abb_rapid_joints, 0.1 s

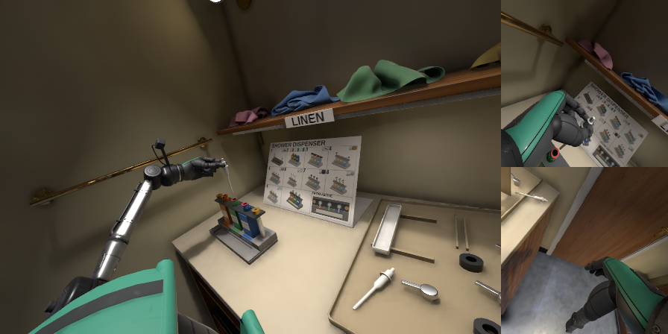R joints 37 54 -10 144 47 -101 46, 448 -217 94, 0 0 -100, 100 1 0, 96, tips 15 -12 123, 21 106 124, 4 106 125, -13 107 122, -28 104 102. L joints 133 131 -79 83 118 -56 35, 306 737 294, 87 -40 -28, -42 -91 -1, 3, tips 16 -34 124, 16 -59 126, 7 -45 66, -10 -42 59, -21 -41 54. Torso joints 123. Base. Head 67 9. Camera 175 86 440, 32 91 -27, 88 -39 -27
T_ROB_R: MoveAbsJ [36.8,54.5,-9.8,143.7,47.0,-101.0,46.5], vmax, fine, tool0;
T_ROB_R: g_MoveTo 96.0;
T_ROB_R: Set_thumb [15.0,-12.0,123.1];
T_ROB_R: Set_index [21.1,105.6,124.2];
T_ROB_R: Set_middle [4.0,106.3,125.3];
T_ROB_R: Set_ring [-12.5,106.7,121.6];
T_ROB_R: Set_little [-28.1,104.4,102.2];
T_ROB_L: MoveAbsJ [133.3,130.6,-79.4,82.9,117.8,-56.3,34.8], vmax, fine, tool0;
T_ROB_L: g_MoveTo 2.8;
T_ROB_L: Set_thumb [15.6,-33.9,124.2];
T_ROB_L: Set_index [16.1,-58.5,125.7];
T_ROB_L: Set_middle [6.6,-44.7,66.4];
T_ROB_L: Set_ring [-9.6,-42.0,59.1];
T_ROB_L: Set_little [-21.5,-40.6,53.7];
Set_torso [122.9];
Set_base [0.0,0.0,0.0];
Set_head [67.0,9.5];

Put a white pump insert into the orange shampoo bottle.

T_ROB_L: MoveAbsJ [134.8,124.7,-77.8,67.4,120.3,-60.7,27.3], vmax, fine, tool0;
T_ROB_L: g_MoveTo 0.3;
T_ROB_L: Set_thumb [16.6,-42.3,121.7];
T_ROB_L: Set_index [17.1,-50.0,123.3];
T_ROB_L: Set_middle [6.6,-44.7,64.9];
T_ROB_L: Set_ring [-10.6,-42.0,57.6];
T_ROB_L: Set_little [-21.5,-41.1,52.2];
Set_base [0.0,0.1,0.0];
Set_head [66.9,9.5];
